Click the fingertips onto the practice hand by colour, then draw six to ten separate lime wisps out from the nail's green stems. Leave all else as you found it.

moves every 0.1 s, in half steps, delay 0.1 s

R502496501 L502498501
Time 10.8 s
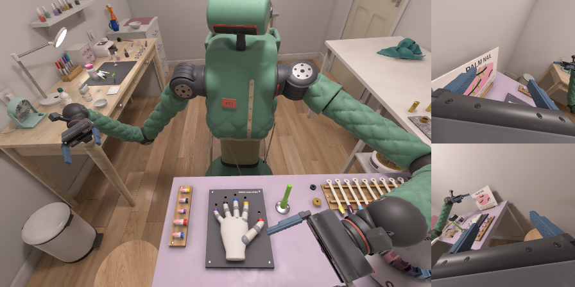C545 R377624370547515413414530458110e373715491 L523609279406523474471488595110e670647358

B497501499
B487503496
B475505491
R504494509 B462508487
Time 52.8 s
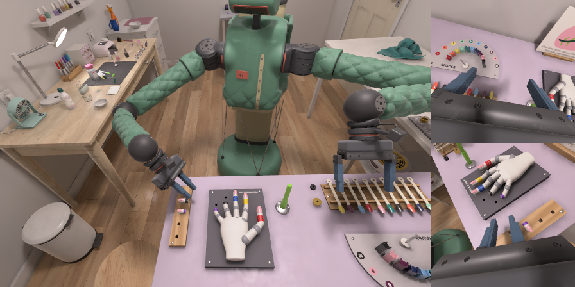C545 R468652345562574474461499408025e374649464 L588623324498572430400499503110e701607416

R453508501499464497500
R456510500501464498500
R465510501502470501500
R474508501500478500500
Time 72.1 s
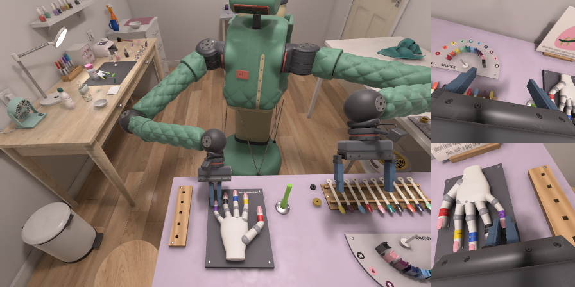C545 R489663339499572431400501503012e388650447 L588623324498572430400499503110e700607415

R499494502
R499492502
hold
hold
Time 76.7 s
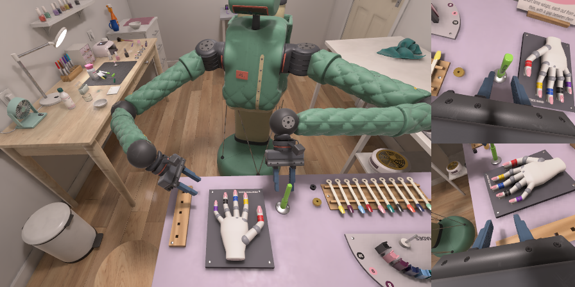C545 R474653351570571489484500401045e374646463 L545649340499577437400500502036e671614390

L505510471
L503506479500498500500
L502502489
L500498496500500500500
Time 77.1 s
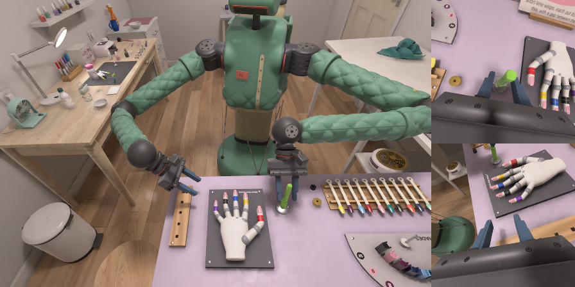C545 R474653351570571489484500401045e374646463 L546652335499578437400500502036e671615390

hold
L499496502500500500464
hold
hold
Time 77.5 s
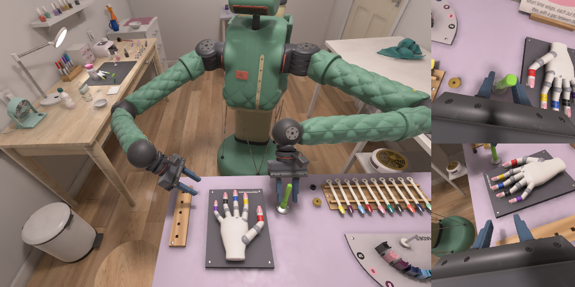C545 R474653351570571489484500401045e374646463 L546652334499578437400500501036e671615390

hold
hold
hold
L502492501
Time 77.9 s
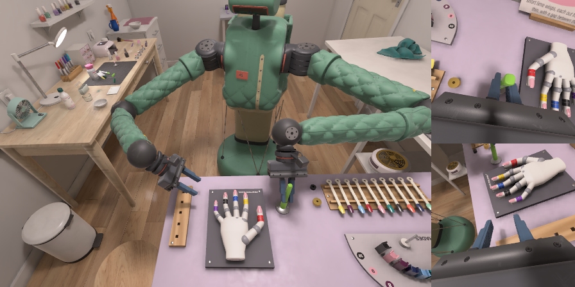C545 R474653351570571489484500401045e374646463 L546652334499578437400500501012e670615390

L502486501
L501474503
L501462503
Re507504492 L499448502e491478495
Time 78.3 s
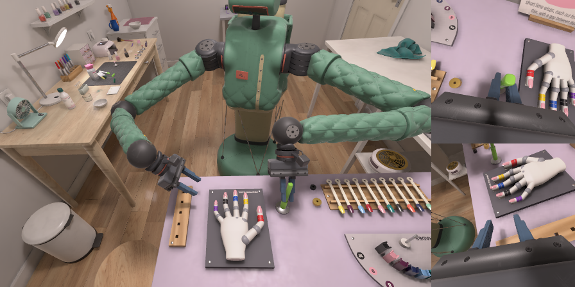C545 R474653351570571489484500401045e374646463 L546649334499578437400500501012e670613390

L496438502e488470493
L474440508
L440460516
L410480520
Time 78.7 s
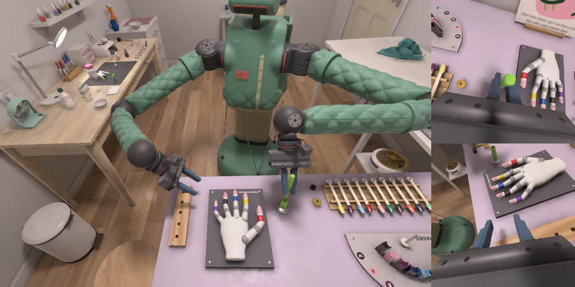C545 R474652351570571489484500401045e374646463 L543638335499578437400500502012e665608387

L397492521
L396496523e399496455
L396498523
L402500522
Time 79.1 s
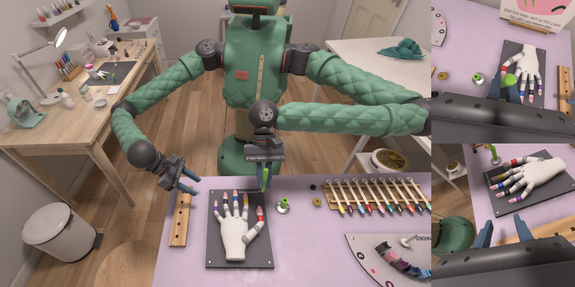C545 R474653351570571489484500401045e374646462 L525637338500578437400500501012e650607380

L404506523
L416516521
L434524515
L455524511e449514489
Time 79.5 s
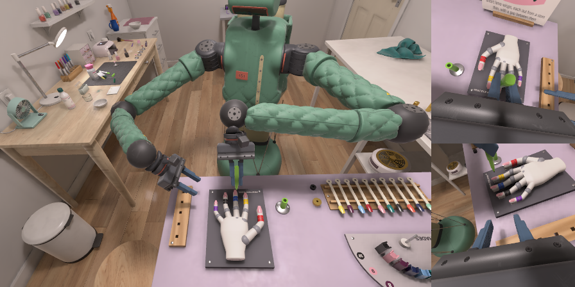C545 R474653351570571489484500401045e374646462 L505639342500578437400501501012e631607374

Re507498492 L475518507
L485508505
R502496501499500502500 L493504505
R501500503
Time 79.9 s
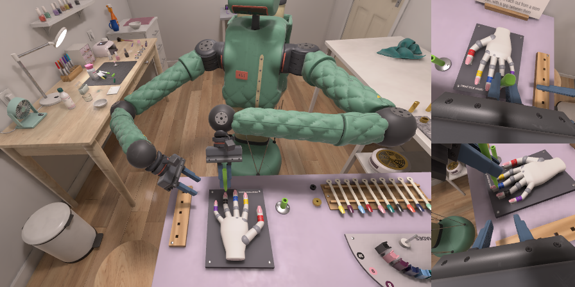C545 R474652351570570489484500401045e374645463 L498643344500578437400500501012e623608372

L499500502
hold
L499498502
hold
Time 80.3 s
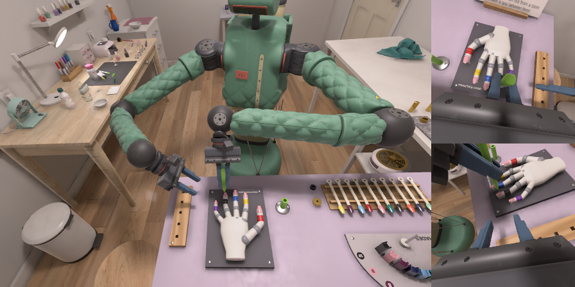C545 R473653351570571489484500401045e374645463 L497644344499578437400500501012e622608372

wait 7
L503496502
hold
hold
hold
L502504501
L502512501
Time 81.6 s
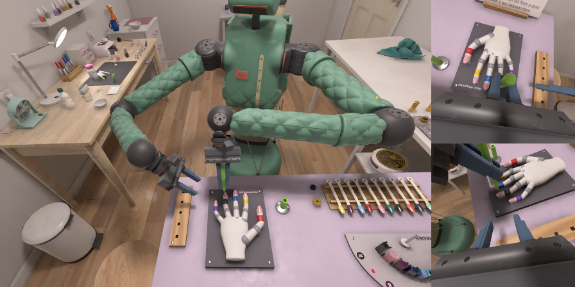C545 R473653351570571489484500401045e374645463 L497644344499578437400500501012e623608372

L502516501
L502512501
L502510501
L501506503
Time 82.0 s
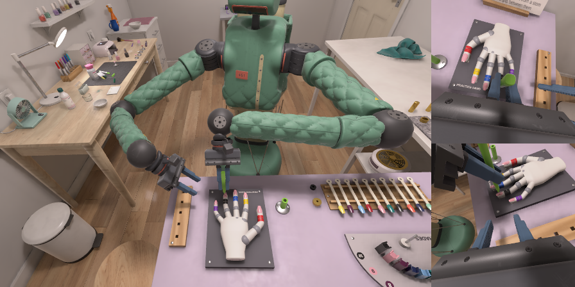C545 R473653351570571489484500401045e374645463 L497647344499578437400500501012e622610372

L502504501
L503504502
L505502503
L505498503
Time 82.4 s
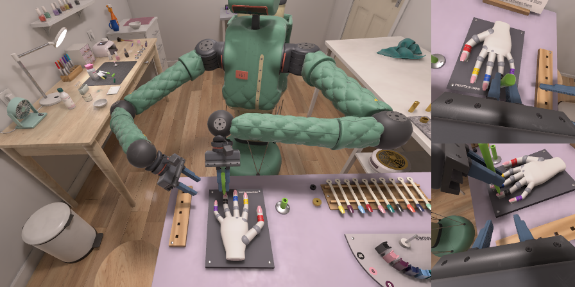C545 R473653351570571489484500401045e374645463 L497648344499578437400500501012e623611372

L508498502
L508498502
L505494503
L503492502
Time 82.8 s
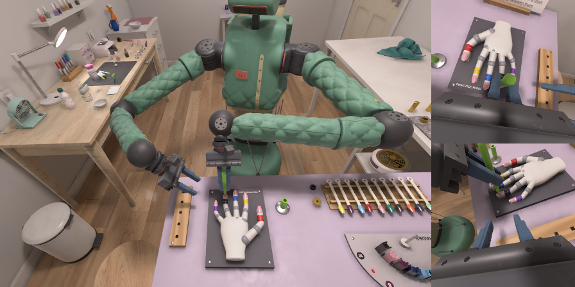C545 R473653351570571489484500401045e374645463 L497648344499578437400500501012e623611372

L498492496
L494498494
L496502495
L500504500
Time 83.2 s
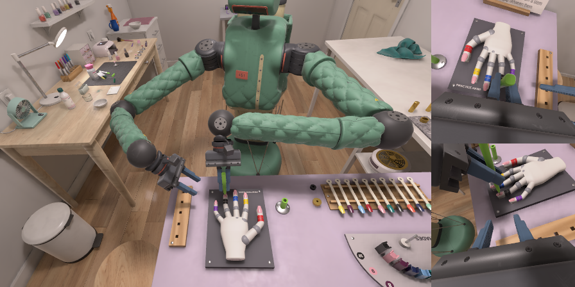C545 R473653351570571489484500401045e374645463 L497648343499578437400500501012e623611372

L504500500
hold
L507498500
L507498500
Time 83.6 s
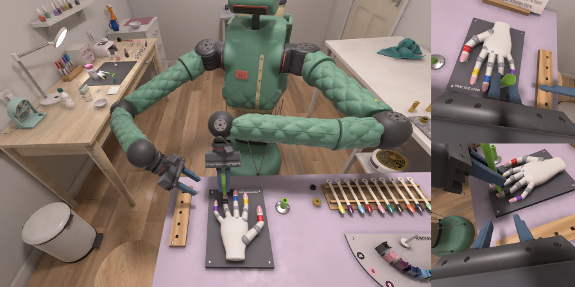C545 R473653351570571489484500401045e374645463 L497648343499578437400500501012e623611372

L505494499
L505492499
L506492497
L507496495
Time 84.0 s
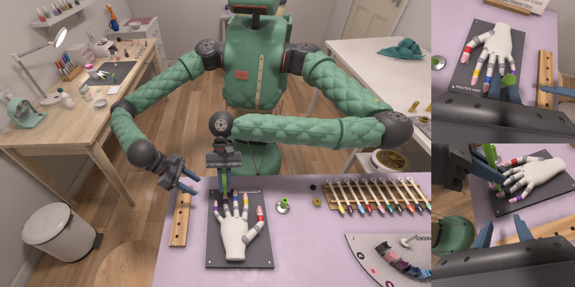C545 R473653351570571489484500401045e374645463 L497648343499578437400500501012e623611372

L504500498
L502504501
L499502502
L499498502
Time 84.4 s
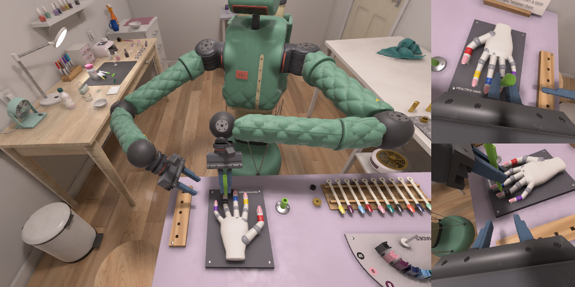C545 R473653351570571489484500401045e374645463 L498649342499578437400500501012e624611372

L496498502
hold
L497496501
L499492502
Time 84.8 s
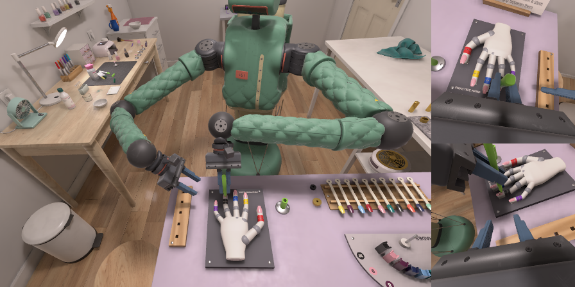C545 R473653351570571489484500401045e374645463 L497649342500578437400501501012e623611372

L502486504
L509480505
R503496502 L510482506
L507488504
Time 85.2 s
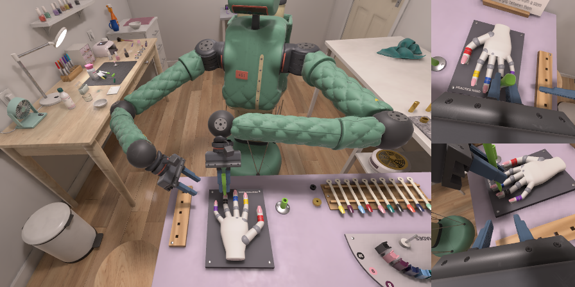C545 R473653351570571489484500401045e374645463 L498646342499578437400500501012e624610372

L503494502
hold
L503496502
hold
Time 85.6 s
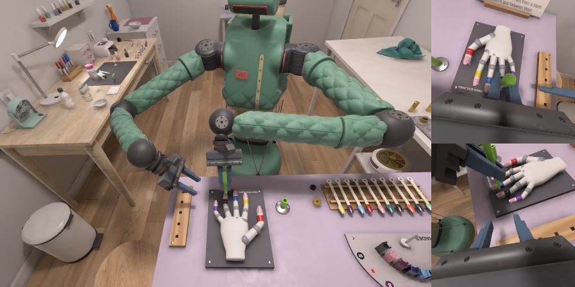C545 R474653351570571489484500401045e374645463 L498646343499578437400500501012e624610372

hold
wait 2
L500502500
L500506500
L500508500
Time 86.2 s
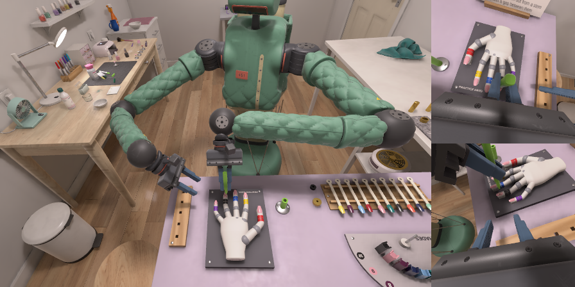C545 R474653351570571489484500401045e374645463 L498646343499578437400500501012e624610372

L502508501
L501506503
L501506503
L502502504
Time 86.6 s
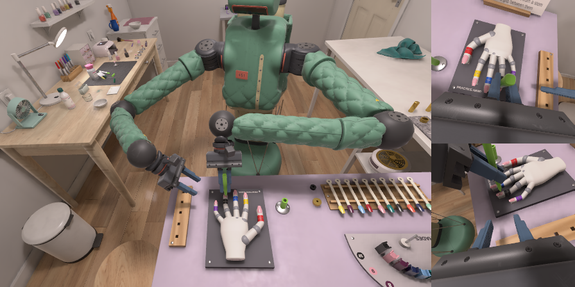C545 R474653351570571489484500401045e374645463 L498648342499578437400500501012e624611372

L505500503
L507498504
L508498502
L506496501
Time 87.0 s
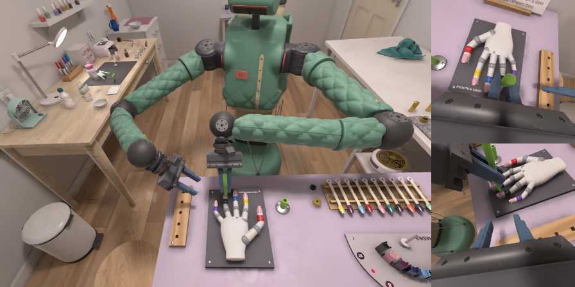C545 R474653351570571489484500401045e374645463 L498649343499578437400500501012e624612372

L504492500
L498490503
L493492505
L493498505
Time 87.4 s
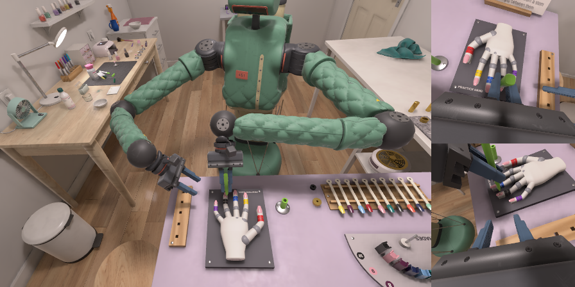C545 R474653351570571489484500401045e374645463 L498648343499578437400500501012e624611372

L498502503
L503502502
L507500504
L507498504
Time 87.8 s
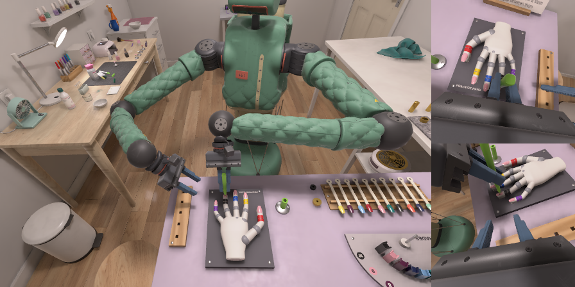C545 R474653351570571489484500401045e374645463 L497648343499578437400500501012e624612372

L507498504
L506496501
L506492501
L502492508
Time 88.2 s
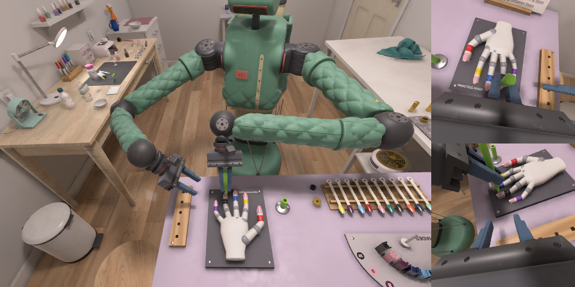C545 R474653351570571489484500401045e374645463 L498649344499578437400500501012e624612372

L499494513
L498500511
L500502504
L500502500
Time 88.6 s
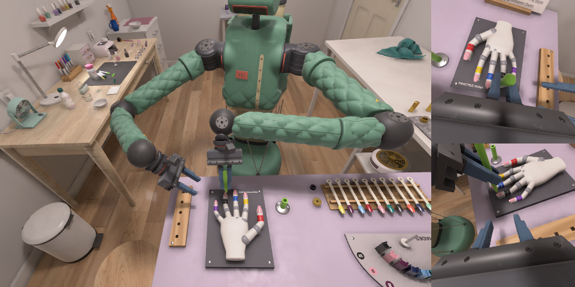C545 R474653351570571489484500401045e374645463 L498648345499578437400500501012e624612372

L498498499
L498496499
L498496499
L501492498
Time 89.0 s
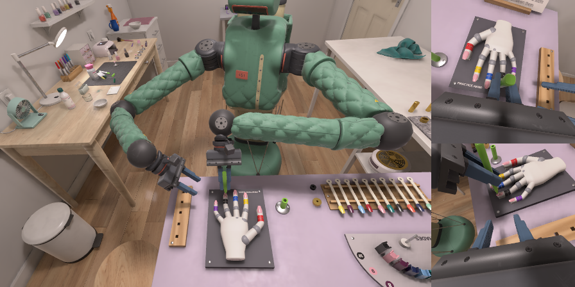C545 R474653351570571489484500401045e374645463 L498648345500578437400500501012e623612372

L502490501
L503492506
L505498512
L504502509
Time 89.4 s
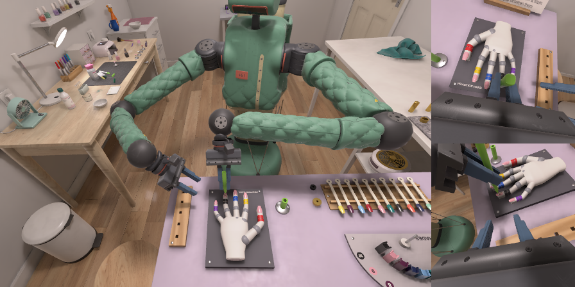C545 R474653351570571489484500401045e374645463 L497648345499578437400500501012e623612372

L502504504
L499502502
hold
L496498502e492502498
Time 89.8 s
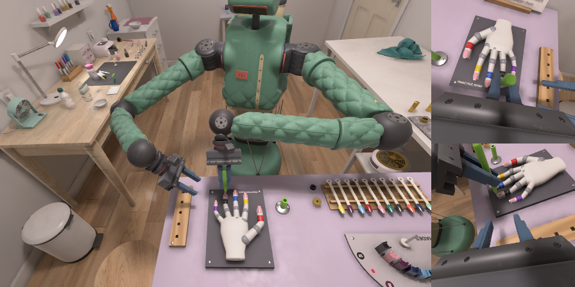C545 R474653351570571489484500401045e374645463 L497649346499578437400500501012e623612372

L496496502e494500499
hold
L499494502
L498492496
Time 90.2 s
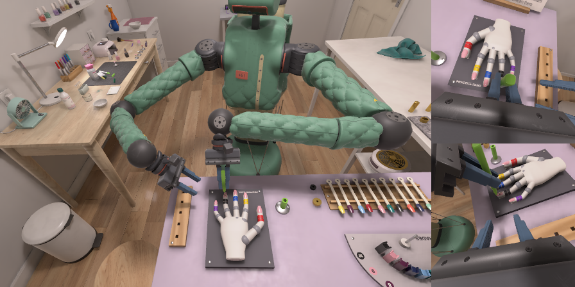C545 R474653351570571489484500401045e374645463 L497648346499578437400500501012e622611372

L499494490
L502500492
L504502498
L505500503
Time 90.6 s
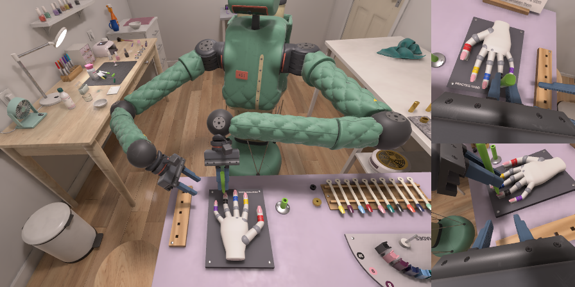C545 R474653351570571489484500401045e374645463 L496648345499578437400500501012e622611372

L504498505
L504498505
L504496505
L505494503
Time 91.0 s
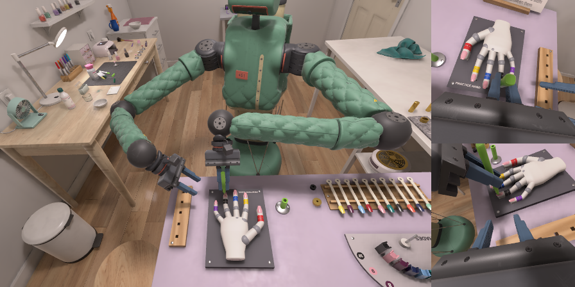C545 R474653351570571489484500401045e374645463 L497649345499578437400500501012e622611372

L503490502
L501486498
L497482494
L497484494
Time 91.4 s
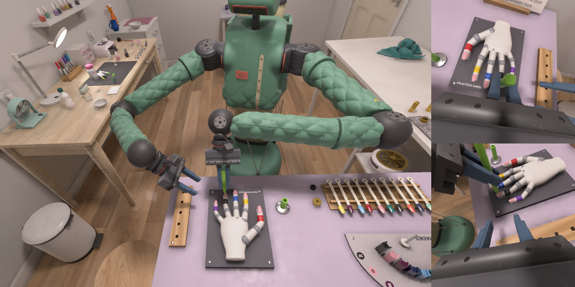C545 R474653351570571489484500401045e374645463 L497647345499578437400500501012e622610372

L499490497
L501494498
hold
L502494501
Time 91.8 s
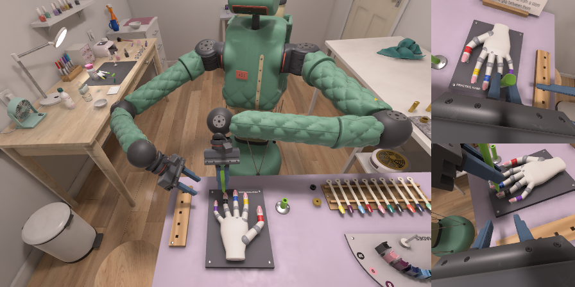C545 R474653351570571489484500401045e374645463 L496646344499578437400500501012e622610372

hold
hold
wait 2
L502504501
L502512504
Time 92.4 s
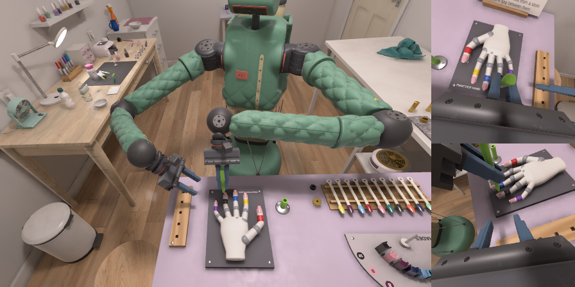C545 R474653351570571489484500401045e374645463 L496645344499578437400500501012e622610372

L502514504
L503508502
L503506502
L503504502
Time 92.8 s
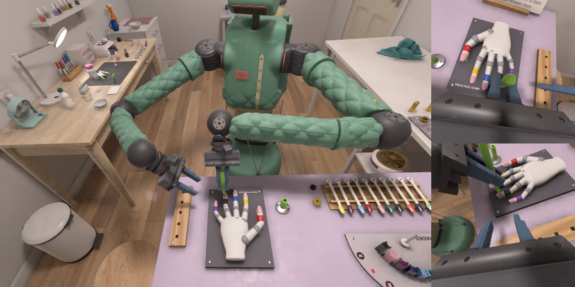C545 R474653351570571489484500401045e374645463 L496648344499578437400500501012e622611372

L503502502
L504498500
L506498501
hold
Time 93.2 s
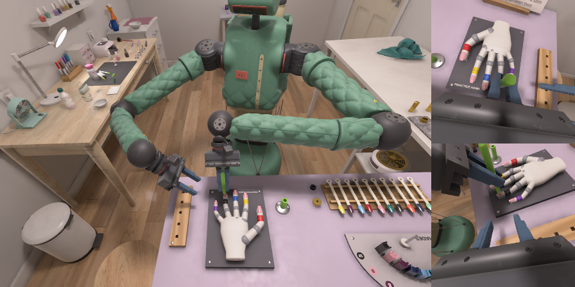C545 R474653351570571489484500401045e374645463 L496649344499578437400500501012e623612372

L506494501
L505492503
L500492504
L496496507
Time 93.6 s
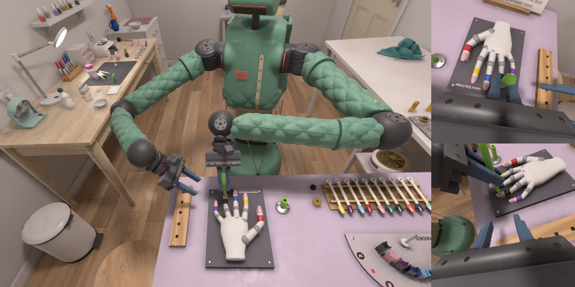C545 R474653351570571489484500401045e374645463 L497648344499578437400500501012e623612372

L497502505
L501504503
L505502503
hold
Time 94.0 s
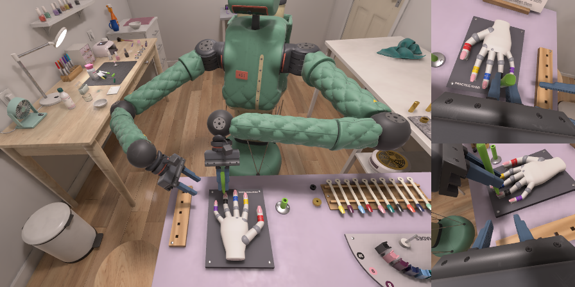C545 R474653351570571489484500401045e374645463 L496649345499578437400500501012e622612372

L507498504
hold
L505494503
L505492503
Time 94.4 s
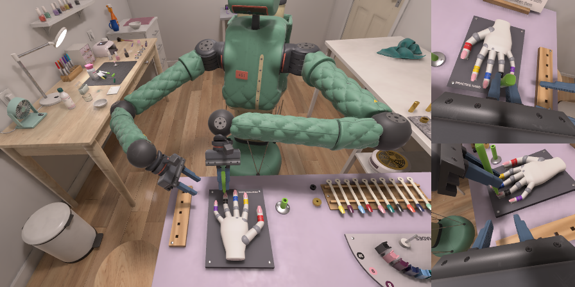C545 R474653351570571489484500401045e374645463 L497649345499578437400500501012e623612372

L506492506
L506496506
L504500505
L502502501
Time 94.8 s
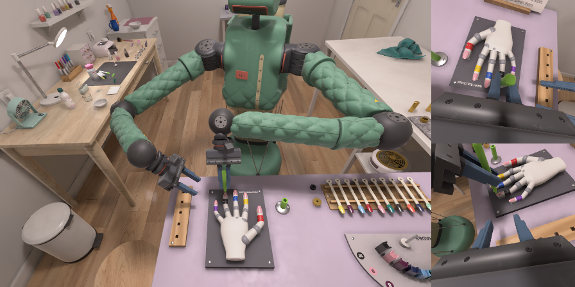C545 R474653351570571489484500401045e374645463 L497648346499578437400500501012e623612372

L500502500
L499500502
hold
L499500502
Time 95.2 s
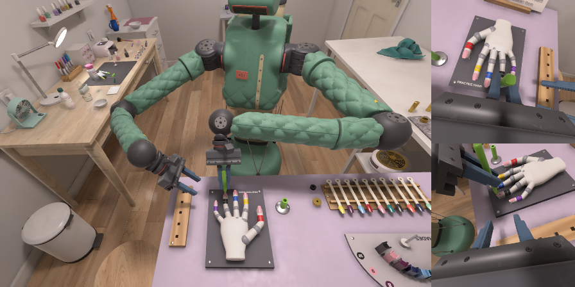C545 R474653351570571489484500401045e374645463 L497649346500578437400500501012e623612372

L497496501
L497492501
L503490495
L509490489
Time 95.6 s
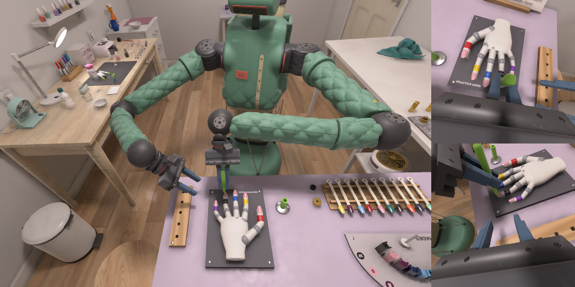C545 R474653351570571489484500401045e374645463 L496648346499578437400500501012e622612372

L510494487e504500500
L507498492e502500501
L504502498
L502506501
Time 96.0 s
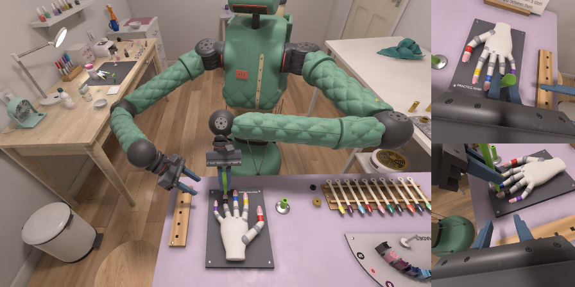C545 R474653351570571489484500401045e374645463 L498648344499578437400500501012e623611372

L503502502
L505500503
L507500504
L507500504
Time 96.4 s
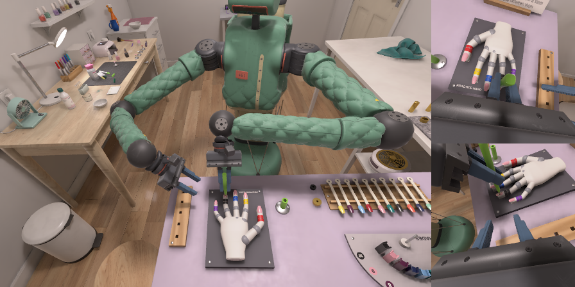C545 R474653351570571489484500401045e374645463 L498648344499578437400500501012e624611372

L507498504
L504494500
L500492496
L495492493
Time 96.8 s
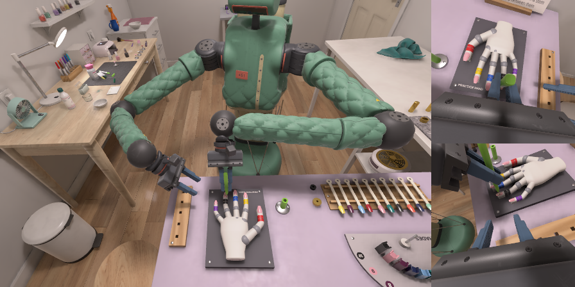C545 R474653351570571489484500401045e374645463 L499649344499578437400500501012e624611372

L496498495
L498502499
L503502502
L505500503
